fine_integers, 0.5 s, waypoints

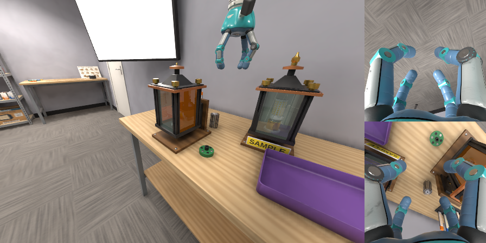R 424 -382 1078, 0 0 -100, 100 4 0, 72, tips 0 -43 123, 42 0 123, 0 42 123, -42 0 123. L 277 331 1093, 0 1 -100, -90 -44 0, 41, tips 0 27 123, 27 0 123, 0 -27 123, -27 0 123. Base. Head -31 24. Camera 160 -48 1074, 78 -48 -41, -52 -85 0
42381,-38161,107792,21748,22648,-7,7179,0,-4273,12271,4168,0,12259,0,4247,12279,-4217,0,12283,27685,33111,109347,-26578,16548,171,4057,0,2671,12284,2718,0,12303,0,-2726,12312,-2734,0,12323,0,0,0,-5483,4217

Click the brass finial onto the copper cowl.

41820,-38301,108039,21730,22616,50,7218,0,-4295,12273,4202,0,12263,0,4207,12280,-4227,0,12286,27242,32990,109511,-26556,16533,115,4095,0,2679,12283,2723,0,12323,0,-2768,12352,-2688,0,12316,-9877,1497,-1507,-5480,4217
